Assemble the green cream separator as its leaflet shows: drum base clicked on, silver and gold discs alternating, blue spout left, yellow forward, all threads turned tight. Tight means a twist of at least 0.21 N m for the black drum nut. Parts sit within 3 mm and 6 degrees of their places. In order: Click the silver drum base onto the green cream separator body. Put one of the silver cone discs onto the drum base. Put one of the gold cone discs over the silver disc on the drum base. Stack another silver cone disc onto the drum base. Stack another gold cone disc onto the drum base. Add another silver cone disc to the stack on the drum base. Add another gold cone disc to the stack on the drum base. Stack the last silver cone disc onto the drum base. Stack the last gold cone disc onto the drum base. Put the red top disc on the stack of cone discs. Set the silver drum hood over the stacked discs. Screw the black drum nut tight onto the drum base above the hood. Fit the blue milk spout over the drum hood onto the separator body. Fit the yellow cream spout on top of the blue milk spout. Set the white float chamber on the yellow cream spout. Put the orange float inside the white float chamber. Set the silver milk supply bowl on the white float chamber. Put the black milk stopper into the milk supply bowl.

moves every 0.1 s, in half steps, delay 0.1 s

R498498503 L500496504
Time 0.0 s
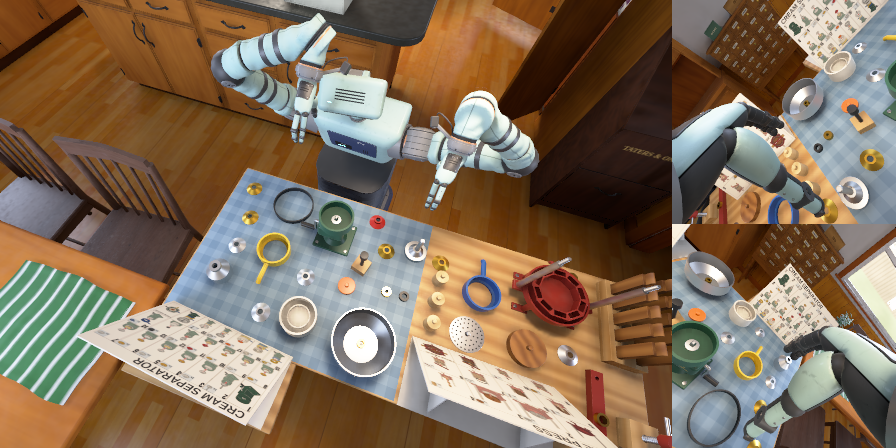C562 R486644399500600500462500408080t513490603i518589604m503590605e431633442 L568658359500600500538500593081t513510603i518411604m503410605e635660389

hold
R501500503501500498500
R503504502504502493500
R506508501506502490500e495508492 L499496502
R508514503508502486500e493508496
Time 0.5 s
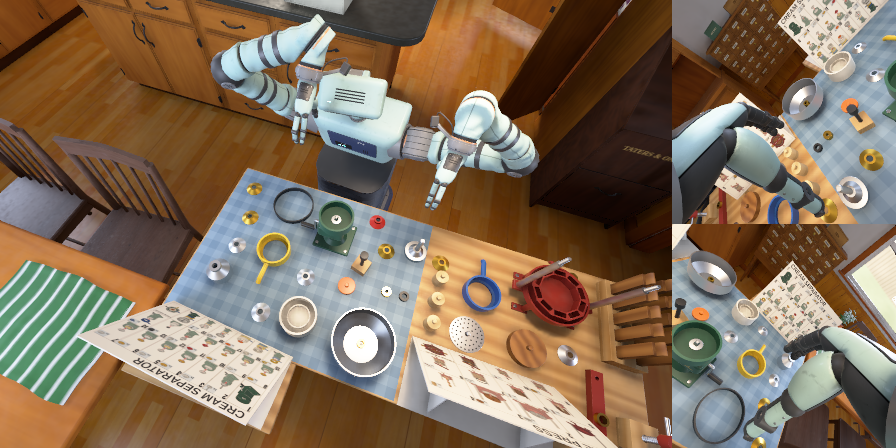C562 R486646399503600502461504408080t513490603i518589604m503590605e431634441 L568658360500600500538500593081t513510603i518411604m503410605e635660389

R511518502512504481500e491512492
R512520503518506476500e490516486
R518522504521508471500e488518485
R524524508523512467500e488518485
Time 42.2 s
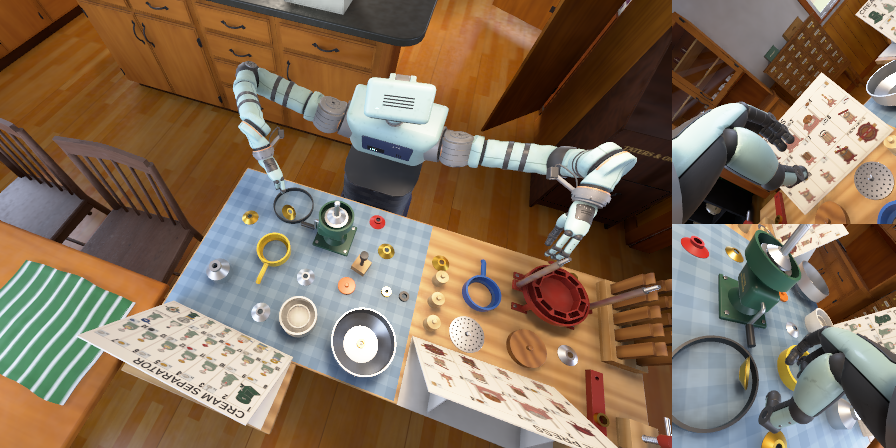C562 R461707395499600500544500410022t513516591i514562591m505538553e430672485 L627653318487594469538534586028t513481605i520440605m506440606e674668395

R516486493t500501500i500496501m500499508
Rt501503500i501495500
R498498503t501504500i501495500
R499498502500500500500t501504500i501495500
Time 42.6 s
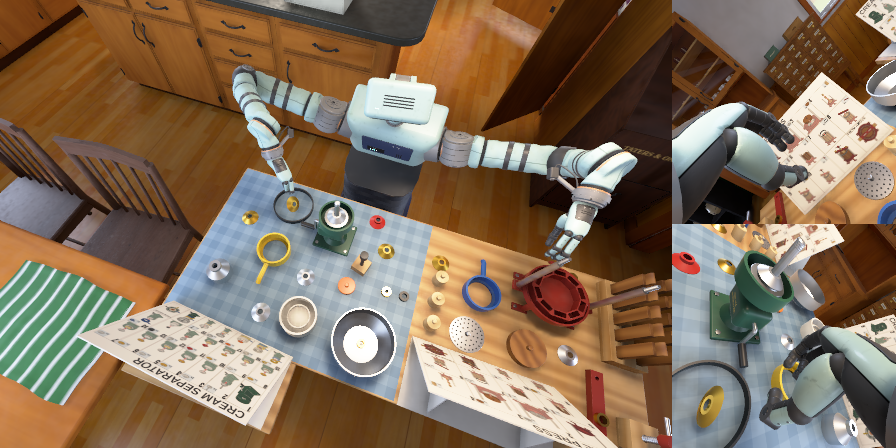C562 R467702391500600500543500410016t513518590i514558592m505537562e429670479 L627653318486594469538534586028t513481605i520440605m506440606e674669395

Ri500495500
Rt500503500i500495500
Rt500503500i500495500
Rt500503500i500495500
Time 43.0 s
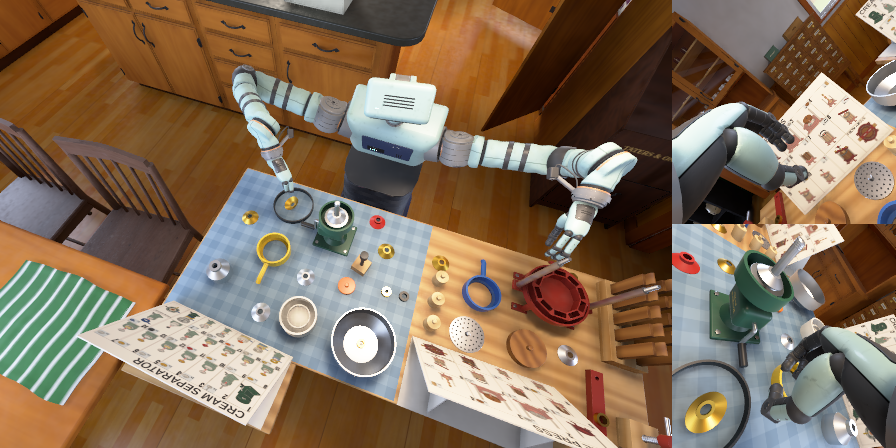C562 R467702391500600500543500410009t514522590i515552592m505536562e429670479 L627653318486594469538534586028t513481605i520440605m506440606e674669395

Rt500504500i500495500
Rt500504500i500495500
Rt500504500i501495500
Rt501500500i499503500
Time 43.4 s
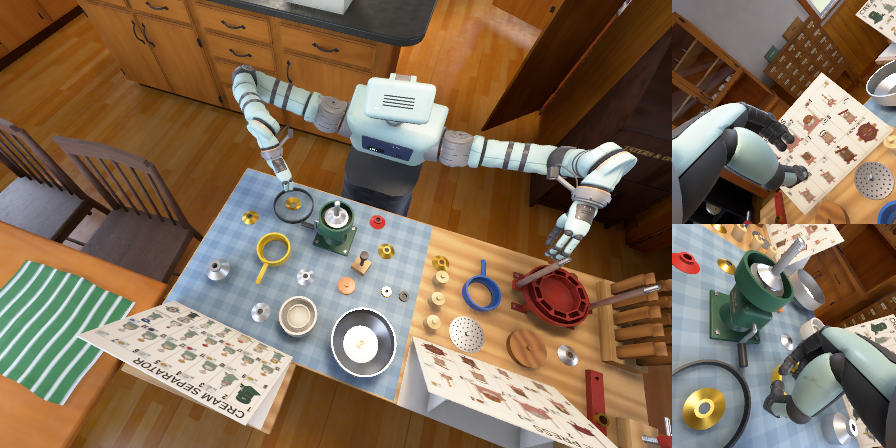C562 R467702391500600500543500410003t514526591i515547592m505536562e429670479 L627653318486594469538534586028t513481605i520440605m506440606e674669395

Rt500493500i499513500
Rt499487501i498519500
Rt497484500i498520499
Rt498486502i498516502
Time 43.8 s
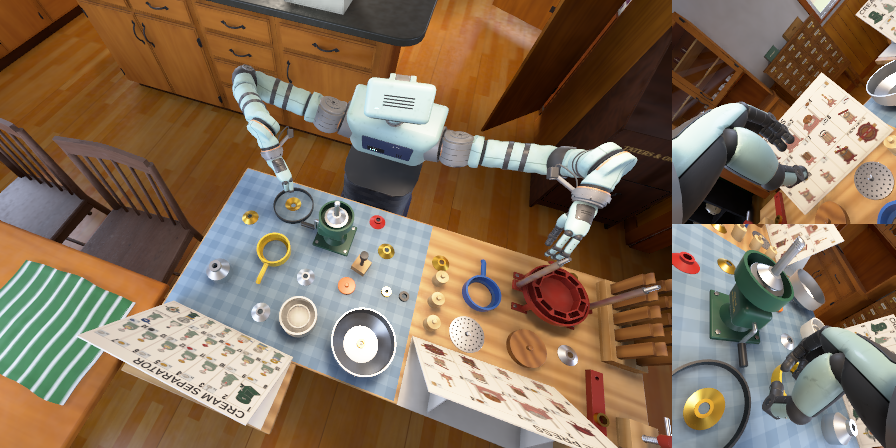C562 R467702391500600500543500410012t515522591i515556592m505536562e429670479 L627653318486594469538534586028t513481605i520440605m506440606e674669395

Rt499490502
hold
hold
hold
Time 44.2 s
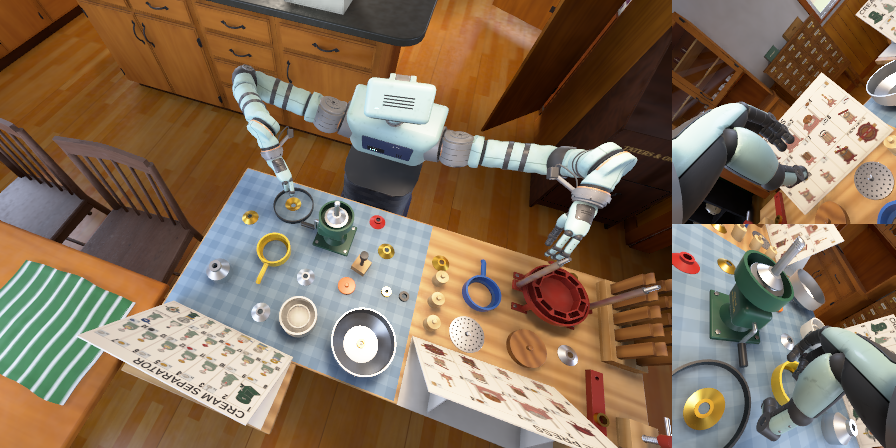C562 R467703391500600500543500410034t513507593i513572594m505536562e429670479 L627653318486594469538534586028t513481605i520440605m506440606e674669395

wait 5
Ri500501501
Rt501497504i500504505
Rt501492509i499510509
Rt502486510i500514509
Rt501487506i501510505
Rt499491501i501506500
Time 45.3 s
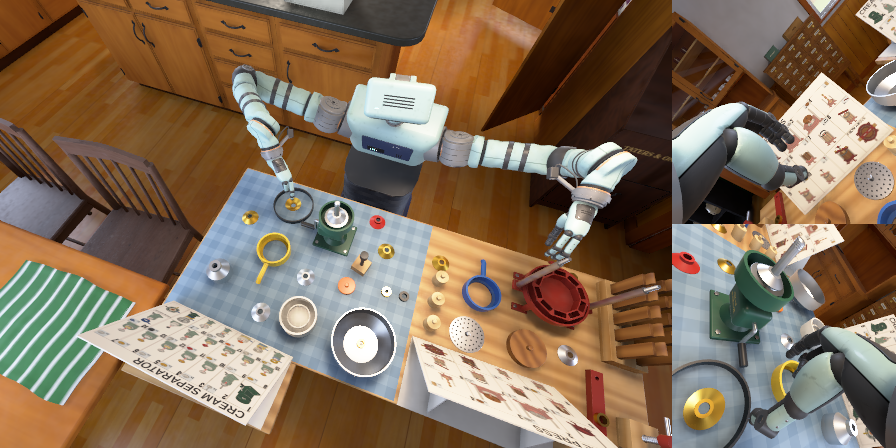C562 R467703391500600500543500410053t514496603i512586604m505536562e429670479 L627653318486594469538534586028t513481605i520440605m506440606e674669395

hold
hold
Ri500502499
Rt500499500
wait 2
R494492506504510490500t500507501i500496500
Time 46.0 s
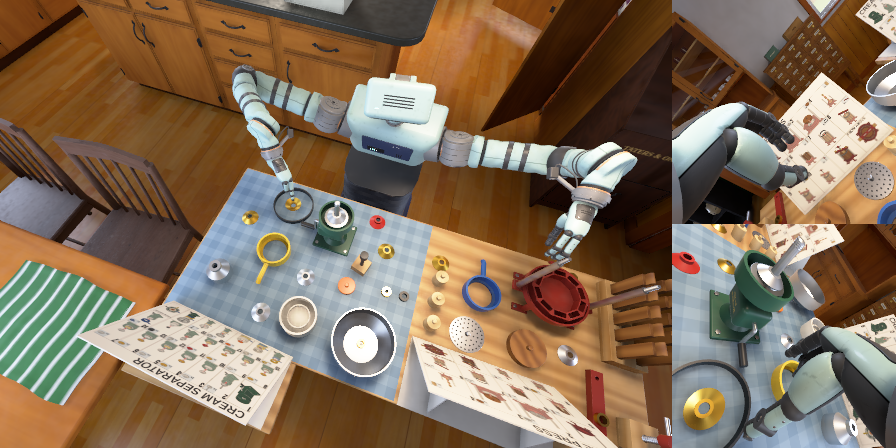C562 R467703391500600500543500410059t513489603i513585605m505536562e429670479 L627653318486594469538534586028t513481605i520440605m506440606e674669395

R489488510508522479500t500509502
R488502511509526475500t500506501i500499500
R487520513509526475500t500503501
R489528514507524474500t500506501i500499500m500500499
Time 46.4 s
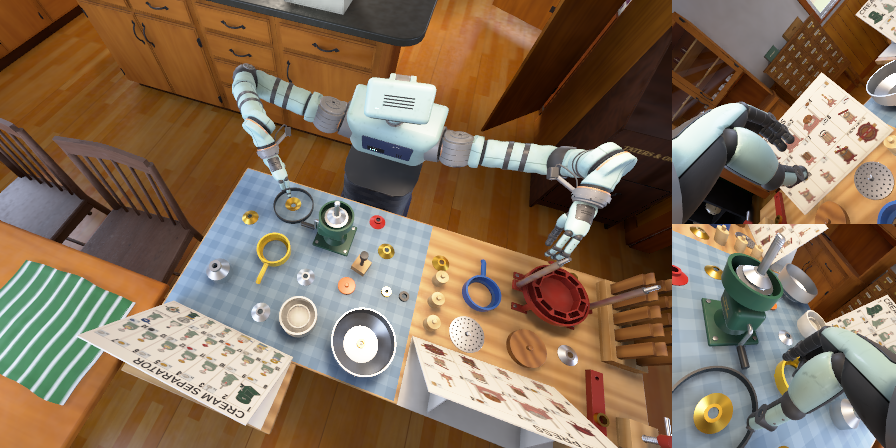C562 R465702392513599504531500405048t513496605i513579607m505536562e430671482 L627653318486594469538534586028t513481605i520440605m506440606e674668395

R489530514507526474500t500499500i500503499m500500501
R487532513504526474500t500503500i500502499m500500499
R487530513501524475500t500506501i500499500m500500498
R488530516501524475500t500509501i500498501
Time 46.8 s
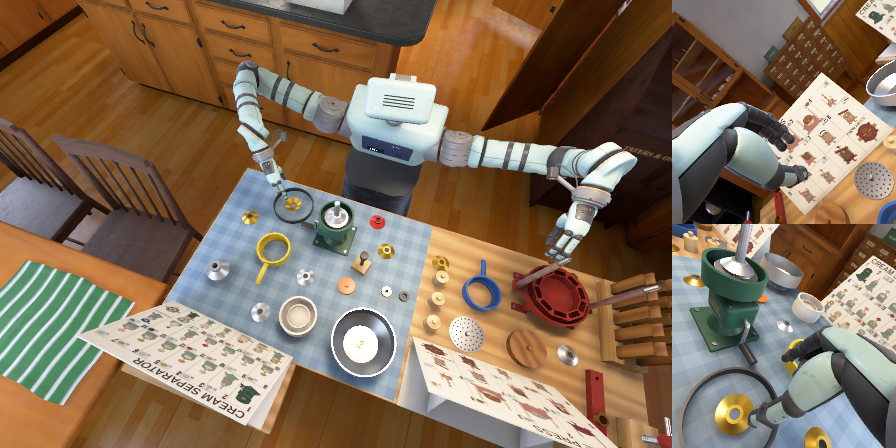C562 R463709395533594504512500401045t513498605i513577607m505536562e431672488 L627653318486594469538534586028t513481605i520440605m506440606e674669395

R488532516500526474500i500498500m500500497
R489532514500526474500m500500497
R490532515500526474500
R489530517497524475500t500491498i500509498m500500504
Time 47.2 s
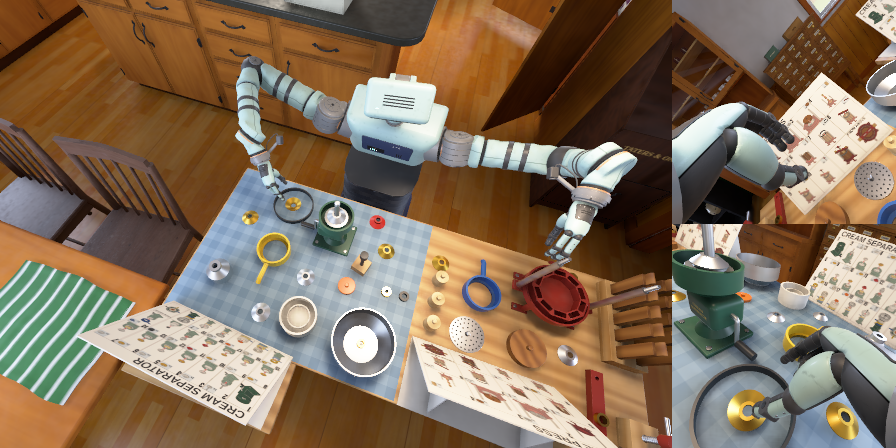C562 R461717397551586496493500400036t513507606i513574607m505537559e434673496 L627653318486594469538534586028t513481605i520440605m506440606e674669395

R488532516495524473500t500490498i500508498
R490532515493526474500e510516522
R492534514494526475500e507520523
R493540512494520480500t500498500
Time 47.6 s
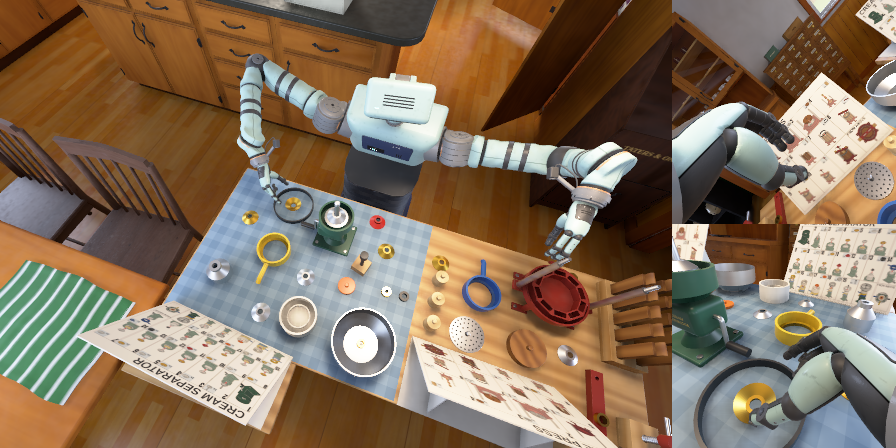C562 R459724400566573482474500404047t513499604i513581606m505536562e437675502 L627653318486594469538534586028t513481605i520440605m506440606e674669395

R496544510495514485500
R499528506497508493500
hold
R499496502500500500500
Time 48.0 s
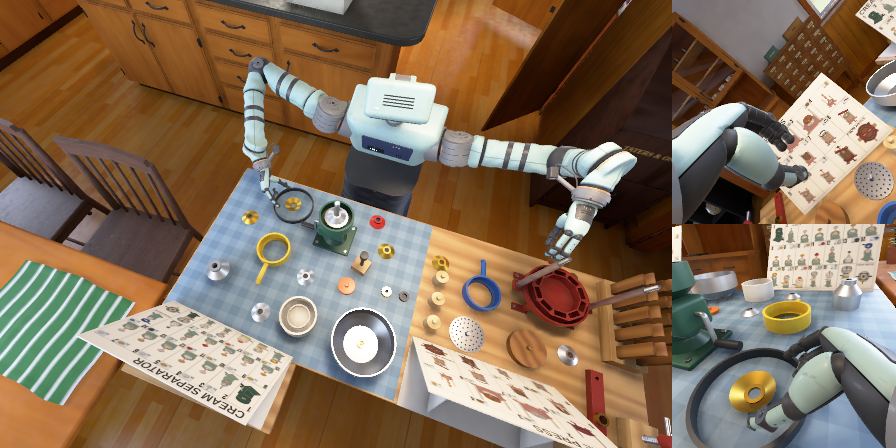C562 R459732401571564471463500407050t513497604i513582605m505537563e437679505 L627653318487594469538534586028t513481605i520440605m506440606e674669395

hold
hold
R519512496
R534526491
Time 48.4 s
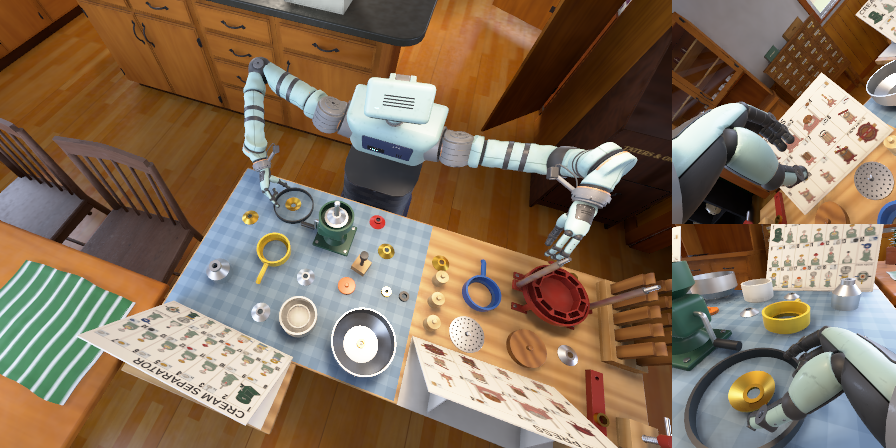C562 R458732401571564471463500407050t513497604i513582605m505537563e437680505 L627653318486594469538534586028t513481605i520440605m506440606e674669395

R535526489
R527520491
R519514496
R513508499
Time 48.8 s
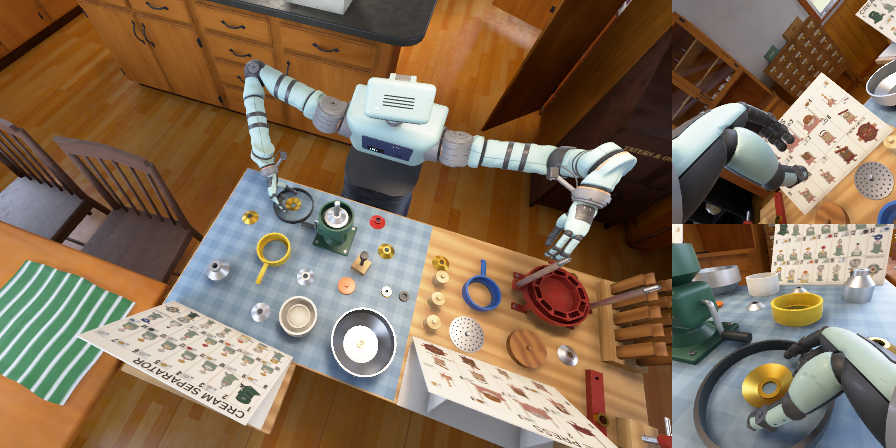C562 R465738399571564471463500407050t513497604i513582605m505537563e434679499 L627653318487594469538534586028t513481605i520440605m506440606e674669395

R507502500
hold
hold
hold
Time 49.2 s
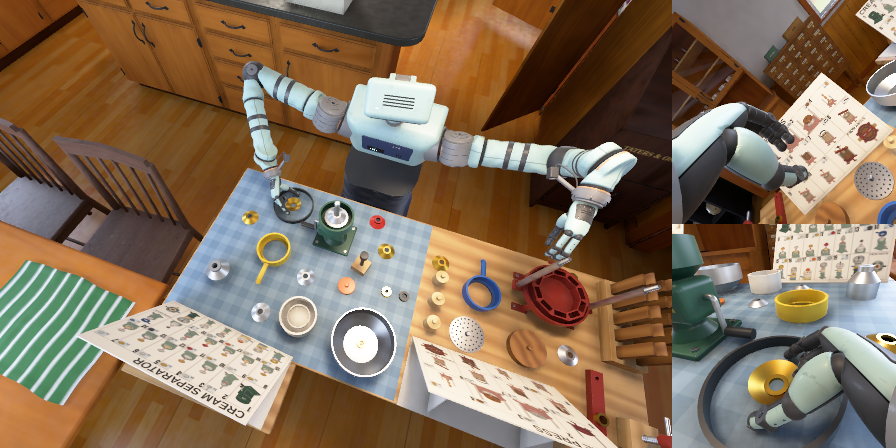C562 R467739398571564471463500407050t513497604i513582605m505537563e433679497 L627653318486594469538534586028t513481605i520440605m506440606e674669395

Rt500505500i500495500
hold
Rt500505500i500495500
Rt500505500i500495500
Rt500505500i500495500
Ri500495500
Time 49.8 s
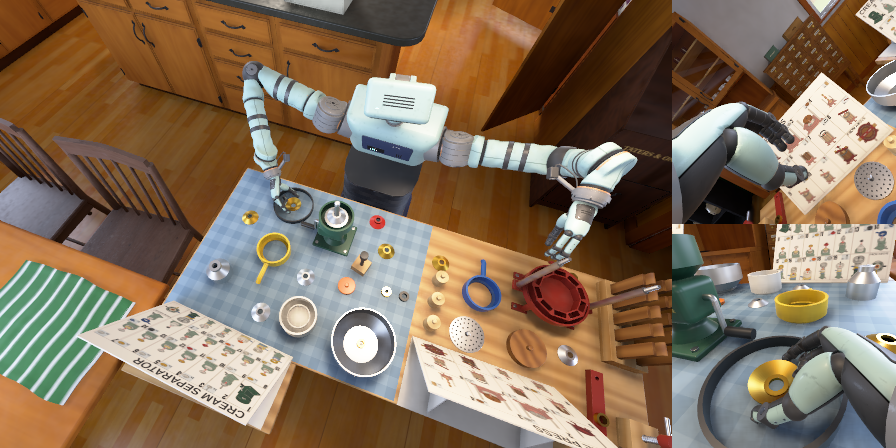C562 R467739398571564471463500407039t513503605i513575605m505537563e433679497 L627653318486594469538534586028t513481605i520440605m506440606e674669395

Rt500504500i500495500
Rt500501500i500498500
Rt500505500i500494500m500500498
Rt500506500m500500497
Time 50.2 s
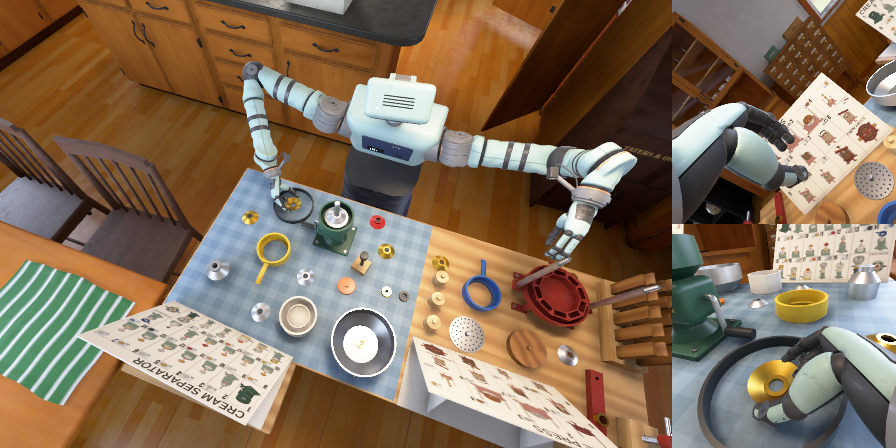C562 R467739398571564471463500407037t513505604i513572605m505537563e433679497 L627653318487594469538534586028t513481605i520440605m506440606e674669395

R499492502t500507500i500493500
R499486502t500507500m500500497
R500478500i501493500m500500497
R502470501
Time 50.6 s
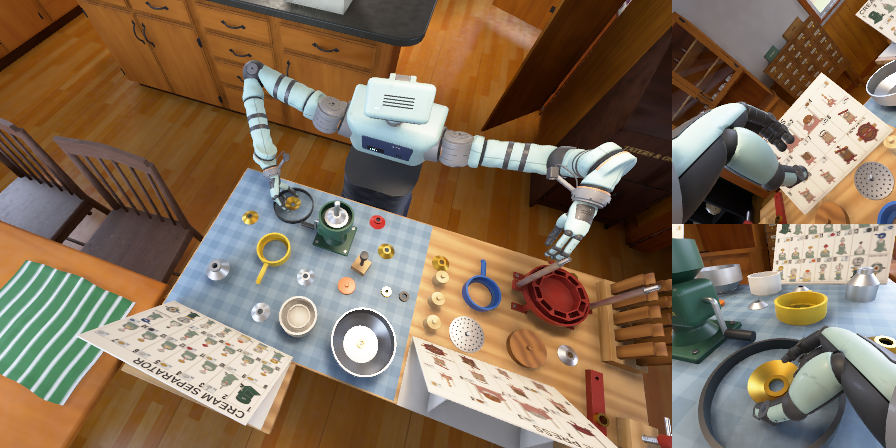C562 R467738398571564471463500407035t513506604i513571605m505537559e434678498 L627653318487594469538534586028t513481605i520440605m506440606e674669395

R501464503m500500497
R501458503
R495460497503498507500
R486466489507492519500t501507500i500493500m500501498
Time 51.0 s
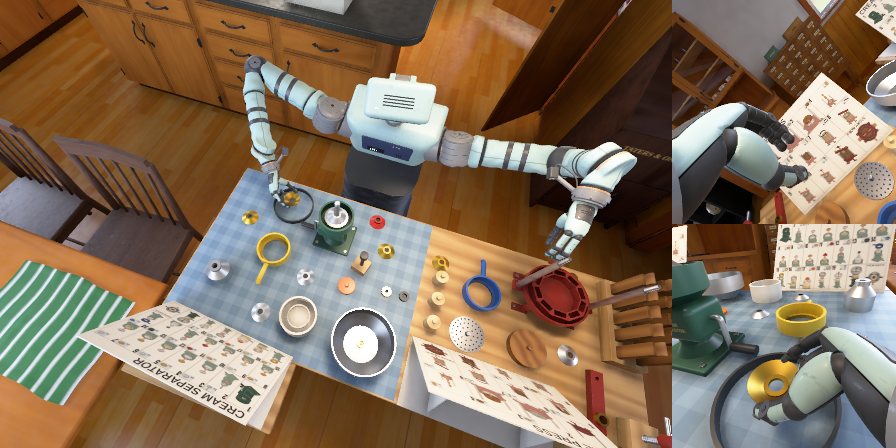C562 R466730398570565472463500407035t512506604i513571605m505537556e436675500 L627653318487594469538534586028t513481605i520440605m506440606e674669395

R477474481508486529500
R471484479509484531500
R469490478509486531500
R467492477508486533500
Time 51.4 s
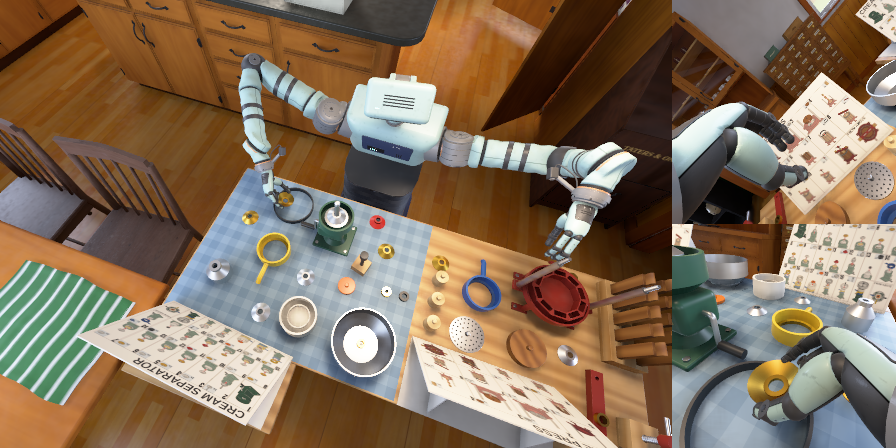C562 R460726394557580484472500404036t513506604i513571605m505538554e435670495 L627653318487594469538534586028t513481605i520440605m506440606e674669395

R467492477508484533500
R468492480508484533500
R468494480505486534500
R469494478504486535500
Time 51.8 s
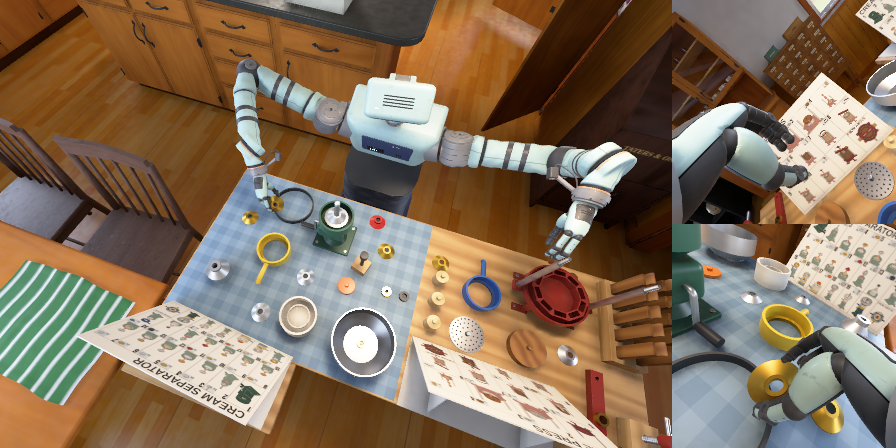C562 R452726389537593494484500401036t513506605i513571605m505538554e432670488 L627653318487594469538534586028t513481605i520440605m506440606e674669395

R469494478502486534500
R469494478502484534500
R468496480502484534500
R469496481500486533500
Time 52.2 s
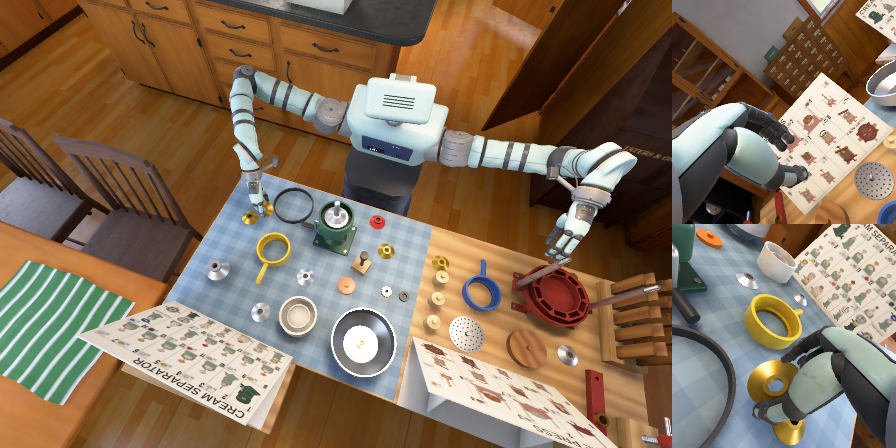C562 R444725384512599500496500400036t513506605i513571605m505538554e429672481 L627653318487594469538534586028t513481605i520440605m506440606e674669395

R469496481498486534500
R469496481498484534500
R468498480498484534500
R469500481498486534500
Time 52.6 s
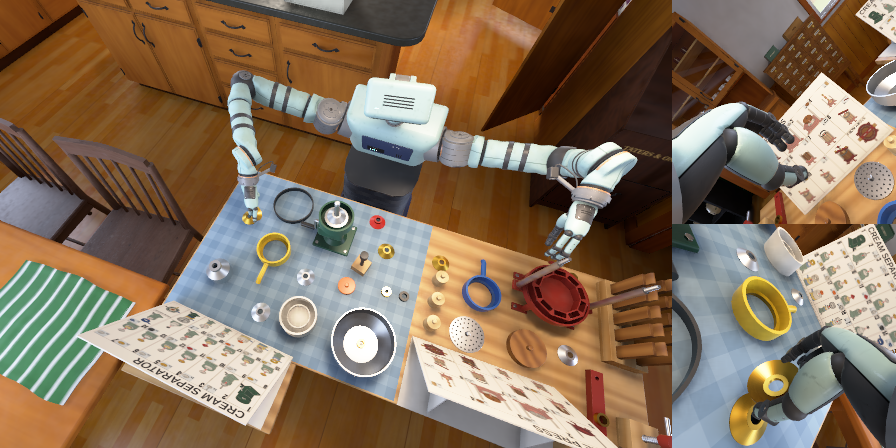C562 R437725380487599499507500400036t513506605i513571605m505538554e428673476 L627653318487594469538534586028t513481605i520440605m506440606e674669395

R469500481495486535500
R469500481493484533500
R468500483493484533500
R468500483493486533500
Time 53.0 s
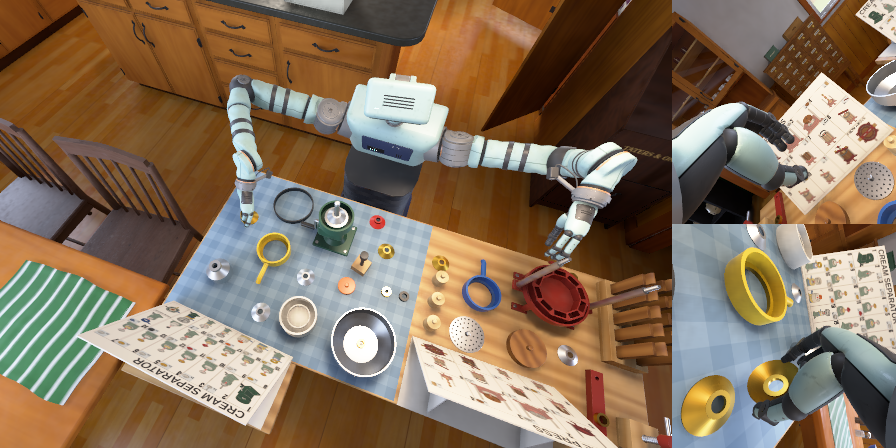C562 R429726375462592493519500402036t513506605i513571605m505538554e427674473 L627653318486594469538534586028t513481605i520440605m506440606e674669395

R469500481492486532500
R467502482492484532500
R467502482489484533500
R468502483487486532500
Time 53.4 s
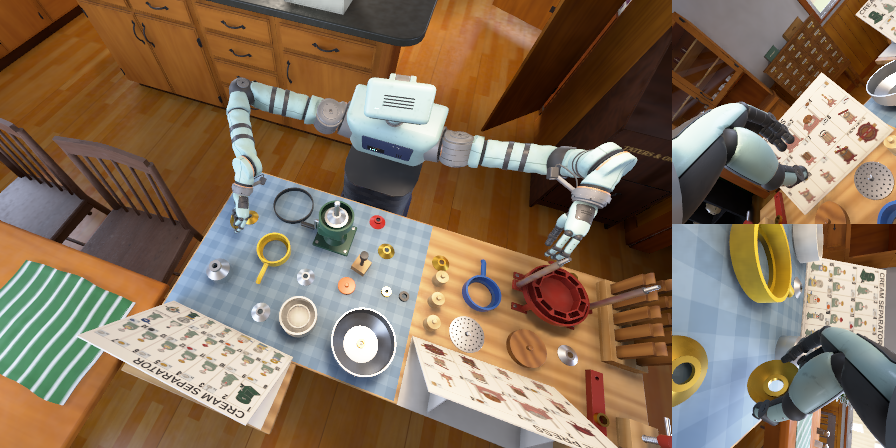C562 R421726370442580482530500405036t513506605i513571605m505538554e427676471 L627653318486594469538534586028t513481605i520440605m506440606e674669395

R467502484487486532500
R466502483487484532500
R467504482486486529500
R466510483485488528500
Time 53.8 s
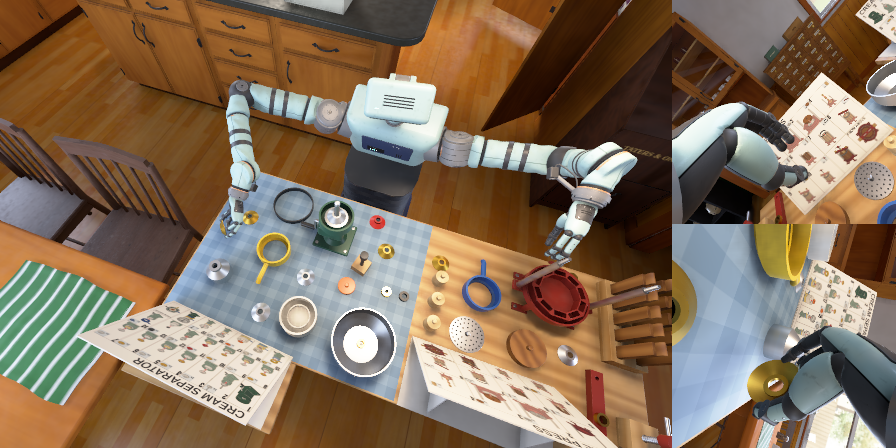C562 R413727365428562468541500409036t513506605i513571605m505538554e426678471 L627653318486594469538534586028t513481605i520440605m506440606e674669395

R474520489489490521500
R489536495495494511500
R500536500
R501522503
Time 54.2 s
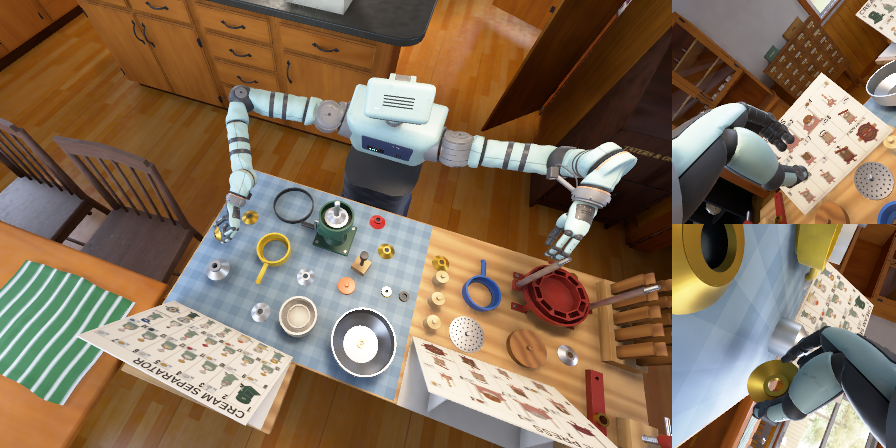C562 R408733362423550460547500412036t513506605i513571605m505538554e425681469 L627653318487594469538534586028t513481605i520440605m506440606e674669395

R501510503502500497500
R503504502504500490500
R505502503507500485500
R504500505510500485500t501508500
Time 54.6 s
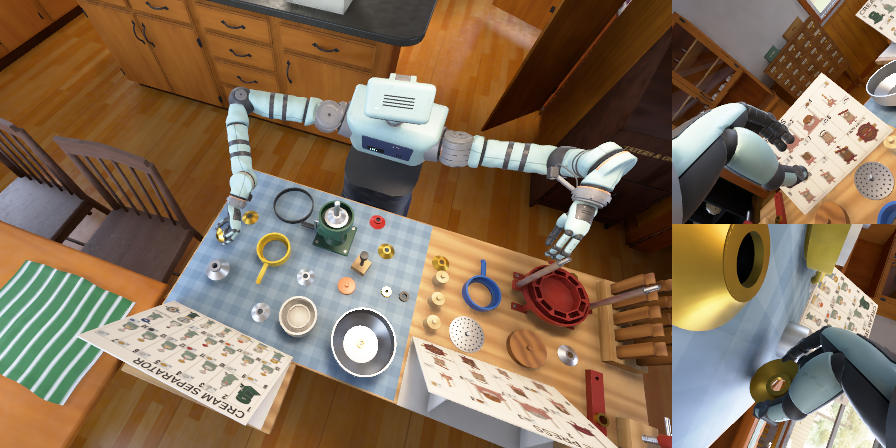C562 R409736363426554461547500412034t512507605i513570606m505538554e425683468 L627653318486594469538534586028t513481605i520440605m506440606e674669395

R504498505510500485500t500508499i500493499
R505498503507500485500t500507499i500493499
R503496502505500489500t499502500i499496500m500499509
Rt500503501i500497501
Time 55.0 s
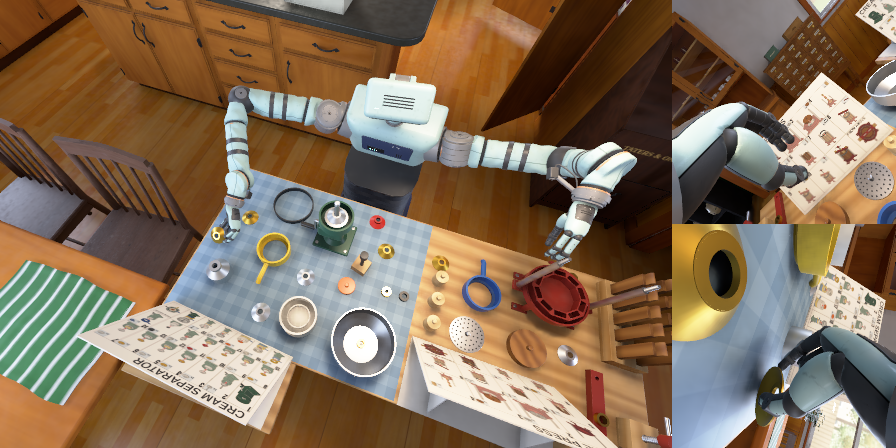C562 R410737363432564464547500412019t513517604i513560605m505538554e425681468 L627653318487594469538534586028t513481605i520440605m506440606e674669395

R501498503501500498500t500503501i500497501
Rt500504500i500495500m500500502
R501496503t500505500i500493500
Rt499505500i500494500
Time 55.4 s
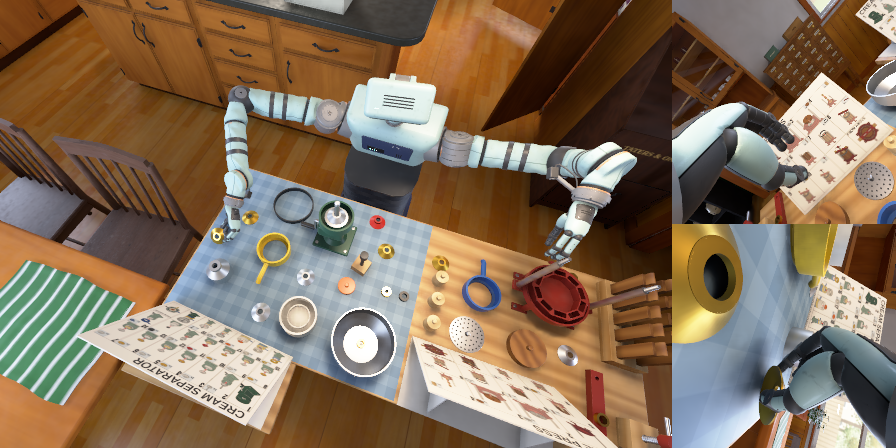C562 R410737363434566465547500412014t513519605i513556606m505536562e425681468 L627653318487594469538534586028t513481605i520440605m506440606e674669395

R501498503502500497500t500497500i500506500
R503500502507500488500t500490500i500513500
R503502502511500479500t500484500i500519500
R505504503513500475500t500482500i500519500
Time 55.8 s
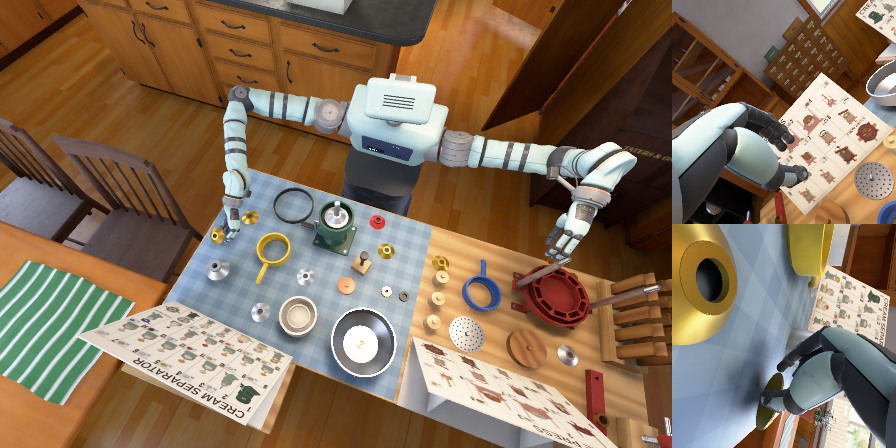C562 R410737363438571468547500411020t513516605i513562606m505536562e425680467 L627653318487594469538534586028t513481605i520440605m506440606e674669395

R505502503513500475500t500482500i500518500
R505502503513500475500
R505500503512500477500
R505494503506500487500
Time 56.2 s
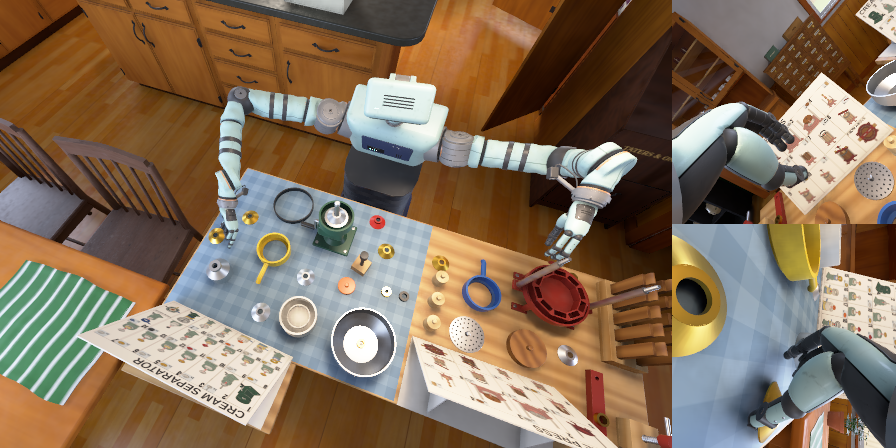C562 R411739364452584475547501412050t513497605i513583606m505536562e425680465 L627653318487594469538534586028t513481605i520440605m506440606e674669395

R507488504
R509482508
R513474510
R519462512
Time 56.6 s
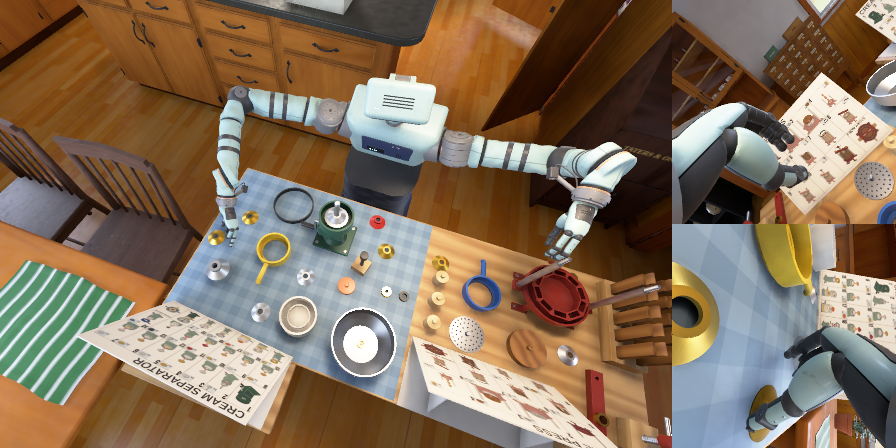C562 R413736365455586476547500412051t513496605i513583606m505536562e426679465 L627653318487594469538534586028t513481605i520440605m506440606e674669395

R520456510503500495500
R510460506508500484500
R501468503514500474500
R498470499516500470500
